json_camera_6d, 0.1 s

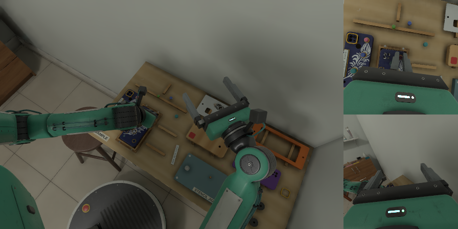R 92 -63 526, -42 -80 43, 91 -37 19, 110. L -82 -5 835, 30 -6 95, 83 50 -23, 10. Base. Camera 804, -1 -40 -91
{"right": {"position": [0.092, -0.063, 0.526], "rotation": [-0.009, -0.476, -0.880, 0.907, -0.374, 0.192], "gripper": 0.110}, "left": {"position": [-0.082, -0.005, 0.835], "rotation": [0.461, -0.864, -0.202, 0.834, 0.499, -0.234], "gripper": 0.010}, "base": [0.000, 0.000, 0.000]}

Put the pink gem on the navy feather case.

{"right": {"position": [0.091, -0.062, 0.526], "rotation": [-0.010, -0.474, -0.880, 0.907, -0.374, 0.192], "gripper": 0.110}, "left": {"position": [-0.082, -0.004, 0.840], "rotation": [0.460, -0.864, -0.202, 0.834, 0.499, -0.234], "gripper": 0.008}, "base": [0.000, 0.000, 0.000]}
